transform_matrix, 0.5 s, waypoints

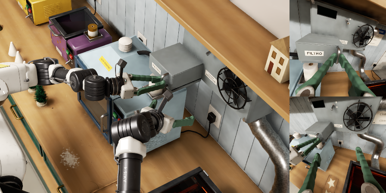R 650 -232 526, 75 40 -53, 47 -88 0, 124. L 731 -45 474, 96 -24 -13, -24 -97 4, 9. Camera -34 -1066 1650, 40 59 -70, 85 -53 4
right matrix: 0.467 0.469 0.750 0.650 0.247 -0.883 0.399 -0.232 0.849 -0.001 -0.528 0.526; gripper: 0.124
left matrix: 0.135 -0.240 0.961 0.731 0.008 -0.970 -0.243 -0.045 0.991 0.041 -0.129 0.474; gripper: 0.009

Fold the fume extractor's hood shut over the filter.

right matrix: 0.467 0.470 0.750 0.650 0.247 -0.883 0.399 -0.231 0.849 -0.001 -0.528 0.526
left matrix: 0.132 -0.240 0.962 0.730 -0.026 -0.971 -0.239 -0.046 0.991 0.007 -0.134 0.469; gripper: 0.000
